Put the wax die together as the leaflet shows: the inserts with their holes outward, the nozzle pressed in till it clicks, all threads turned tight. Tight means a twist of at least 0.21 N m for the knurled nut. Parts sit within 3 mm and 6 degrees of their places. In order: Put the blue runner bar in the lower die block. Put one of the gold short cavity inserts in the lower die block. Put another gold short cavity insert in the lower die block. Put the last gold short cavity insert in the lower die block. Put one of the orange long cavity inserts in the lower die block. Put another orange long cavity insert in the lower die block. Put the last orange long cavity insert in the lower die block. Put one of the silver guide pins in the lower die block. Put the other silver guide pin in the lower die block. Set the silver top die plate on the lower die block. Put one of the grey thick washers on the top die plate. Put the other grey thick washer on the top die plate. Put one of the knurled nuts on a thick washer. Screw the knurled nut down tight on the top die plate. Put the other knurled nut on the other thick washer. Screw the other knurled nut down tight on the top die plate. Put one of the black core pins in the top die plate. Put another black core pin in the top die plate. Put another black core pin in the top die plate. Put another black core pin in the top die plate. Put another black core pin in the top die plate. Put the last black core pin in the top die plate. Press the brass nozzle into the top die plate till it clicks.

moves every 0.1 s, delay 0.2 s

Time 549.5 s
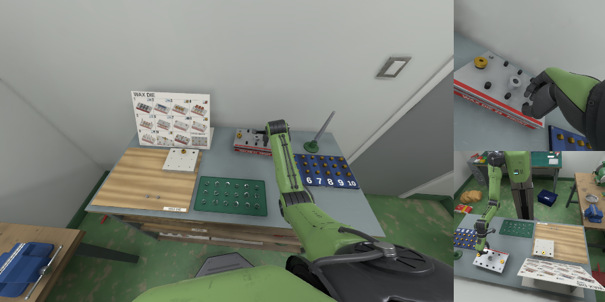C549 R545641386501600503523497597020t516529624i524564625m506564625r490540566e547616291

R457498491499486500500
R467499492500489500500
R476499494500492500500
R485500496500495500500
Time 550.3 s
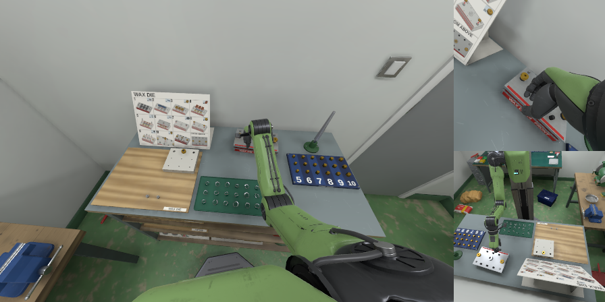C549 R523639381501600500498500600020t516529624i524564625m506564625r490540566e535618289

B500500503
B500500514
B500500530
R498500500 B500500547
B500500559
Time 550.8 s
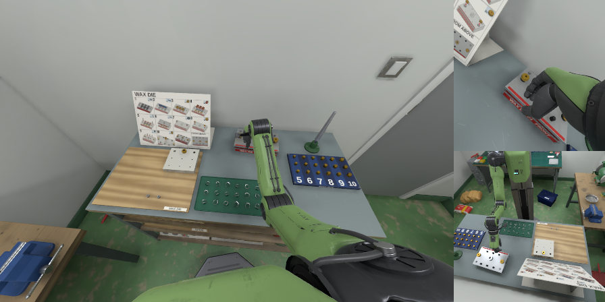C549 R522639381500600500498500600020t516529624i524564625m506564625r490540566e534618290

R498500500 B500500569
B500500574
R499499500500499500500 B500500576
B500500574
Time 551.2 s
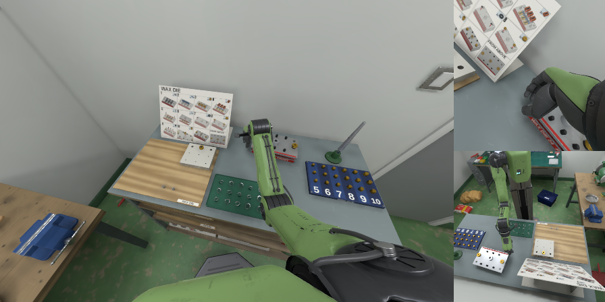C549 R522639381500600500497500600020t516529624i524564625m506564625r490540566e533618290

R500500500500500500500 B500500568
B500500559
B500500546
B500500532
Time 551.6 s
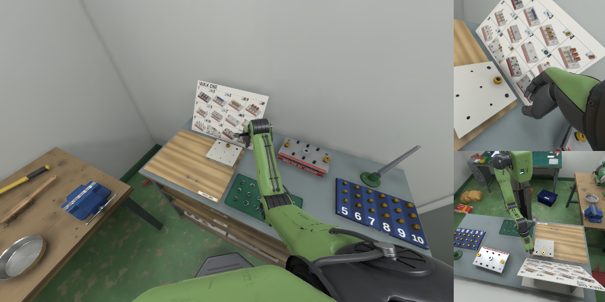C549 R522639381500600500497500600020t516529624i524564625m506564625r490540566e534618290

R501500499 B500500515
R502500499
hold
hold
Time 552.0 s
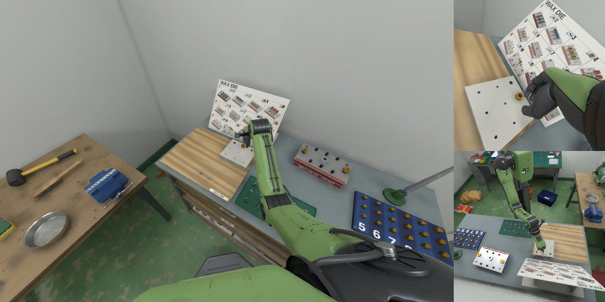C549 R522640381501600500497500600020t516529624i524564625m506564625r490540566e535618289

hold
hold
R499500507500500500500t499493500i500507500m500507500
R499500514
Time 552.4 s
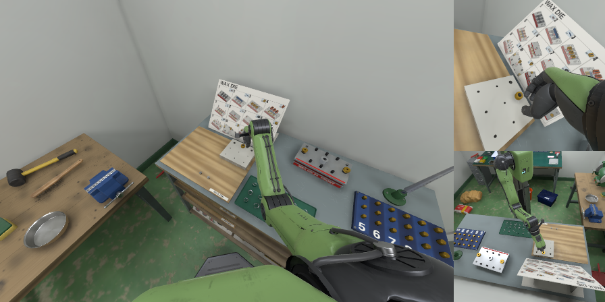C549 R522639381501600500497500600020t516529624i524564625m506564625r490540566e535618289

R498499519
R497500520t500498500
R498499517
R499499512500500500500
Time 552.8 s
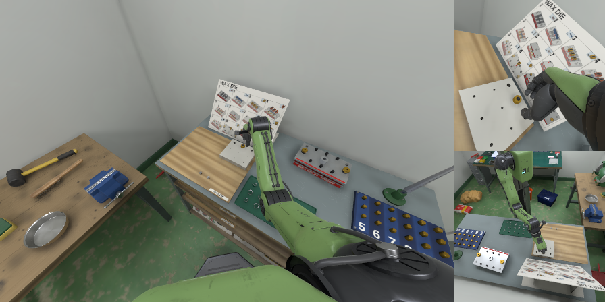C549 R522639386500600500497500600033t515523624i524570625m506571625r490540566e534614295

hold
R500500502
hold
hold
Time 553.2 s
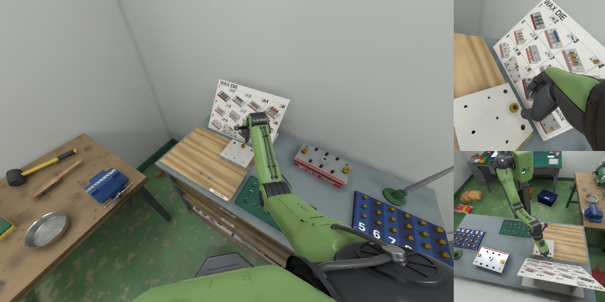C549 R522639391500600500497500600033t515523624i524571625m506571625r490540566e534612297

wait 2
R497506499500499500500
R495513498
R494519498500498500500
R495519499
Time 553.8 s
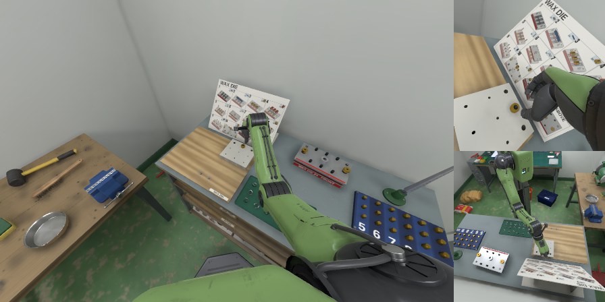C549 R521642391500600500496500600033t515523624i524571625m506571625r490540566e533612297

R497516499
R499511500
R500506500
hold
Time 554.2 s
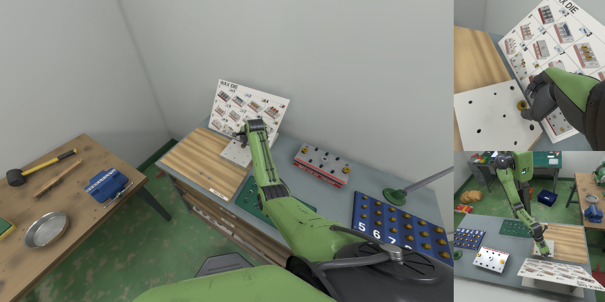C549 R519648390500600500495500600033t515523624i524571625m506571625r490540566e533614295

R500500500500500500500
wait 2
R500504500
R500508499
R500511499
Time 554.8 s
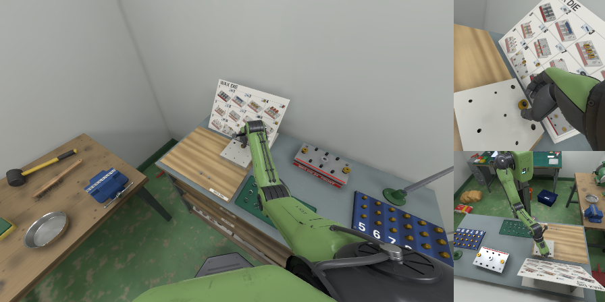C549 R519649390500600500495500600033t515523624i524571625m506571625r490540566e533614295

R499509500
R499506500
hold
hold
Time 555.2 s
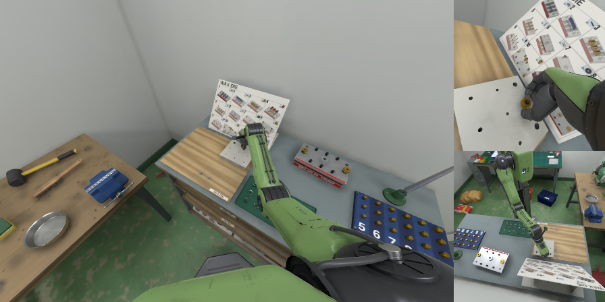C549 R519653390500600500495500600033t515523624i524571625m506571625r490540566e533614294

hold
Rt500504500i500495500m500496500
Rt500505500m500495500
Rt500505500i500494500
Rt500504500i500494500m500495500
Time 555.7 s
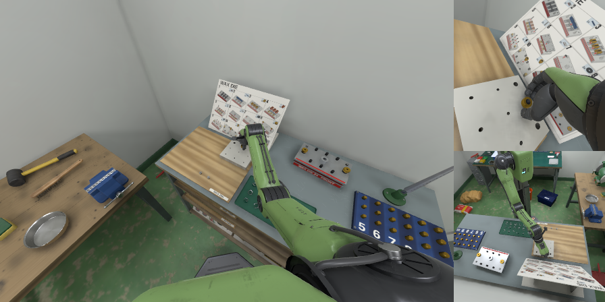C549 R519653390500600500495500600027t515525624i524567626m506568625r490540566e533614294

Rt500504500i500494500m500495500
Ri500494500m500495500
Rt501500500i499498499m500499500
Rt501507498i499496498m500498498
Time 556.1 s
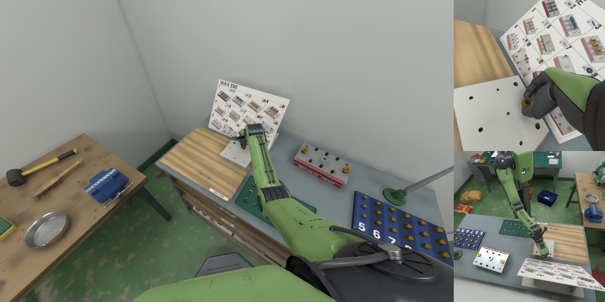C549 R519653390500600500495500600020t515528625i524562626m506563626r490540566e533614294

Rt502514496i498494497m500495497r500500497
Rt502518494i499491497m500493497
Rr500500497
R500499500t501516495r500500497
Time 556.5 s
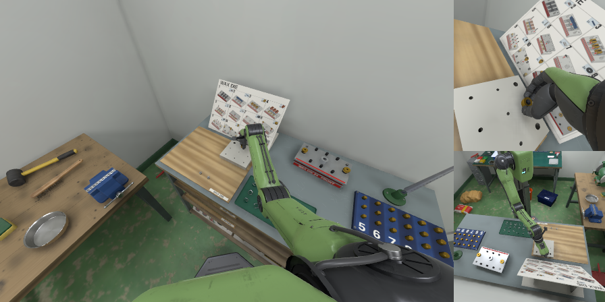C549 R519653390500600500495500600018t515530624i524562625m506563624r490540564e533614294

Ri498490497
Rt501515496m499492497r500500497
hold
R500498500i498491497r500501497
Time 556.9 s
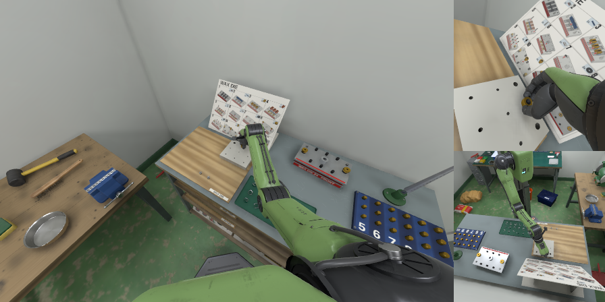C549 R519653390500600500495500600017t515530624i525562625m506563625r490540560e533614294

R500489500
R501478500
R505467500500502500500t502516495m500493497r500501498
R512462498500505500500
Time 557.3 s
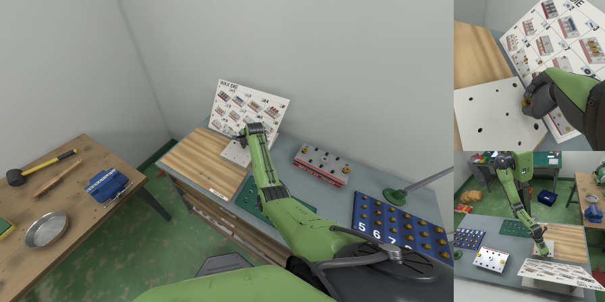C549 R519649390500600500495500600017t515530624i524561625m506562625r490541558e533614295

R527462496500510501500
R541467493500515501500
R549475490500518501500
R550482487499520501500
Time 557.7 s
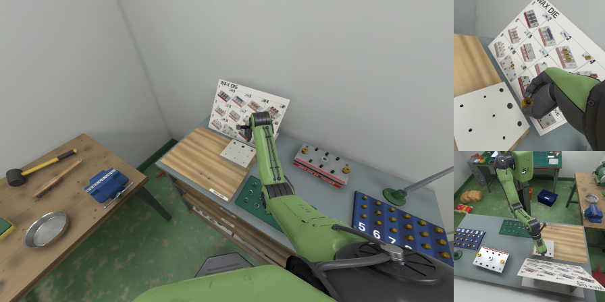C549 R529634389499600500508500600017t515530624i524562625m506562625r490542556e539612296

R550491485498520501500
R550499483497520500500
R551506483497519499500
R551508484497519499500
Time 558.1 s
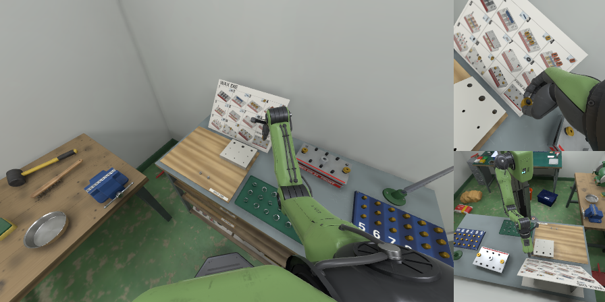C549 R549630382498600499535502594017t515530624i524562625m506562625r490542556e551613294

R550509484497520499500
R549507484497520499500
R549505485498520498500
R548503486499519498500
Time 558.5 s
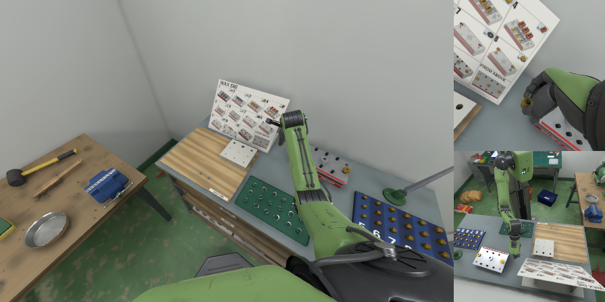C549 R569633376498600495560505580017t515530624i524562625m506562625r490542556e563612290

R548502486500519498500
R547501486500520498500
R546500487501520498500
R545500487501519498500
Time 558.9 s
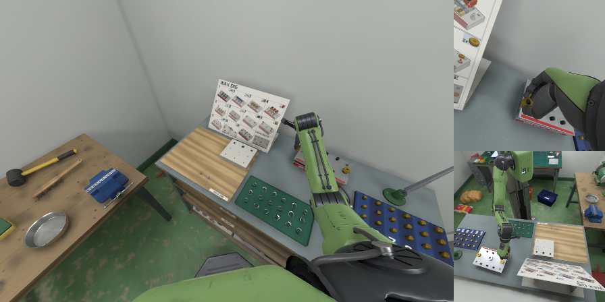C549 R588635370499600495580504560017t515530624i524562625m506562625r490542556e574609287

R545501485501519497500
R543502484501518497500
R538503485501516497500
R531503487501513498500
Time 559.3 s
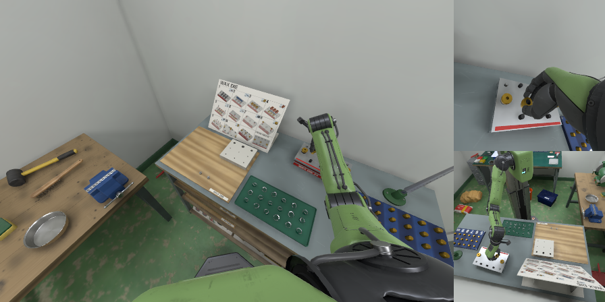C549 R607635365501600497593500537017t515530624i524562625m506562625r490542556e582605284

R523501490501510498500
R516500493501506498500
R509500496500503499500
R503500498
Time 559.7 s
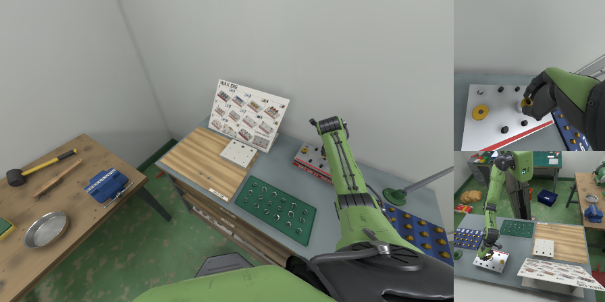C549 R617636360504600498597497523017t515530624i524562625m506562625r490542556e586603282

hold
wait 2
R500503500501500500500
R499507500
R499506500
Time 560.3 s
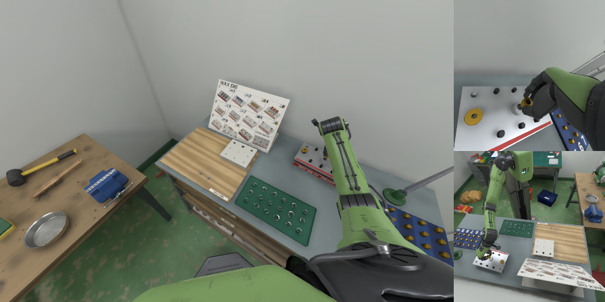C549 R618636360504600498598497522017t515530624i524562625m506562625r490542556e586603282

hold
R500500500
hold
hold
R500500500
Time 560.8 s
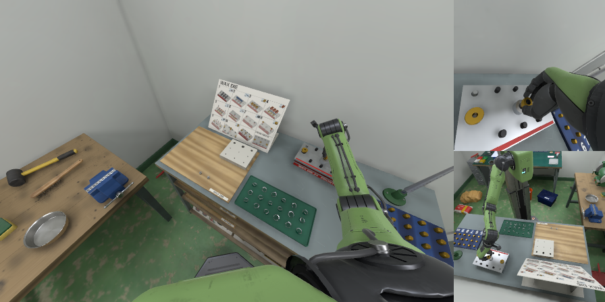C549 R618638360504600498598497522017t515530624i524562625m506562625r490542556e586603282

R500501500
hold
R499501500
R499501500
R499502500
R500503500
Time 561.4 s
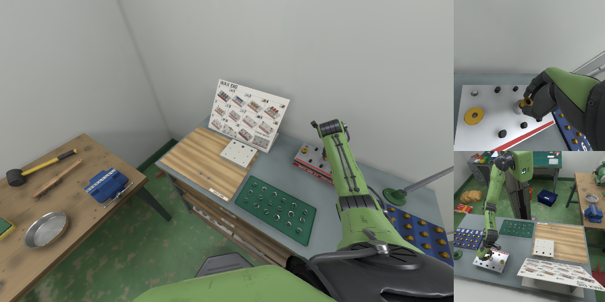C549 R618639360504600498598497522017t515530624i524562625m506562625r490542556e586603281

R500503500500499500500
hold
hold
hold
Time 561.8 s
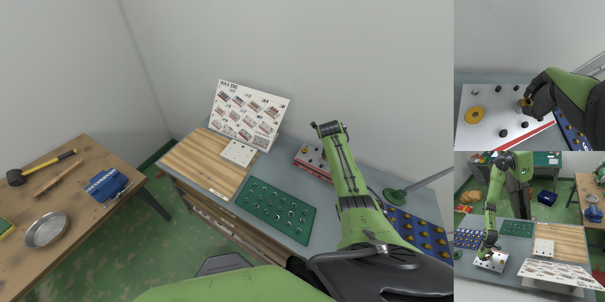C549 R618640360504600498597497523017t515530624i524561625m506562625r490542556e586604281

R500501500t503525490i497486495m500489495r500501500
R500504500t504535484i496481493m499484493
R500507499t505536483m499483492
R501508499i497480492
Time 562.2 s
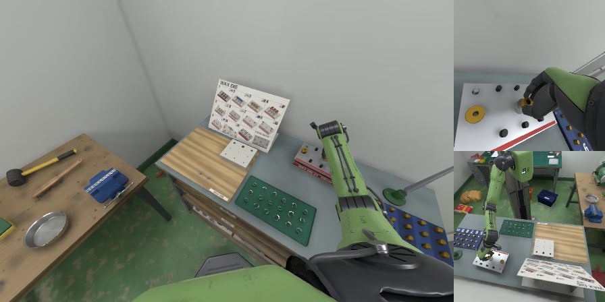C549 R618640360503600499597497523016t515531624i524562625m506562625r490543556e586604281

R501510498
R501512499
R501511499500500500500
R501511498
